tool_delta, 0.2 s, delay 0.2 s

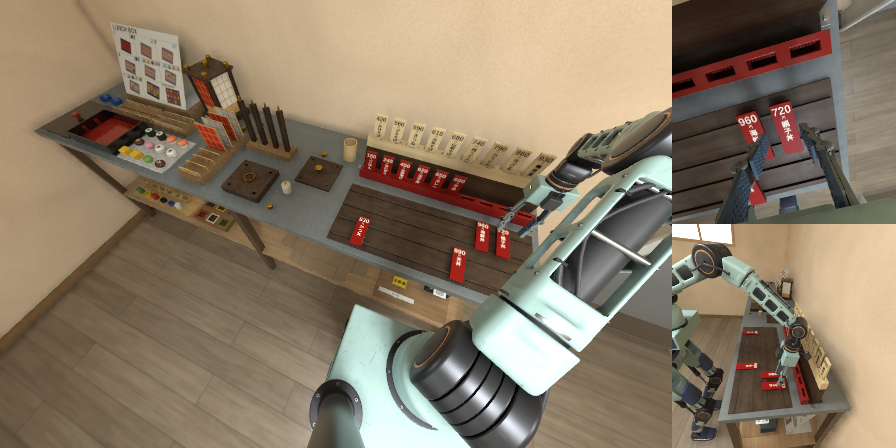R 585 634 380, -7 99 -16, 92 0 -39, 55. Base. Camera 719, 0 85 53, 100 0 0

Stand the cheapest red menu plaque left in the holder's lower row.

R502509511500480498500 B500500500
